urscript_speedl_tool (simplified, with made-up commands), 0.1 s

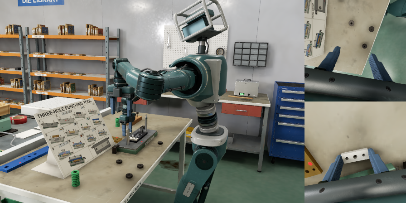R -147 547 1588, 0 100 0, 48 0 88, 58. L -131 294 1124, 0 100 0, 94 0 -35, 68. Base. Camera 561, 1 21 98, 100 -2 0

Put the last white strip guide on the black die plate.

right: speedl(in_tool([0.000, 0.000, -0.035, 0.00, 0.00, 0.00]), a=5)
right: rq_move(144)
left: speedl(in_tool([0.000, 0.000, 0.000, 0.00, 0.00, 0.00]), a=5)
left: rq_move(98)
set_base([0.000, 0.000, 0.00])
